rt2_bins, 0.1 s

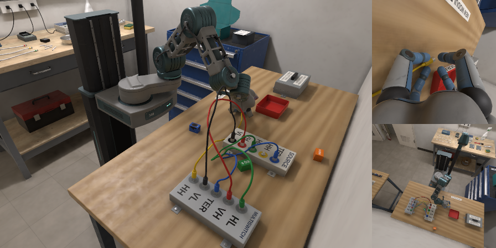R 463 288 29, -16 69 -71, 56 66 50, 32, tips 0 -25 158, 26 0 158, 0 26 158, -26 0 158. Base. Camera 817 -604 583, -49 64 -58, 78 62 2

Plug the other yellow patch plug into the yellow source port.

0 128 128 127 128 128 128 220 128 128 128 127 128 128 128 128 128 128 128 128 128 128 128
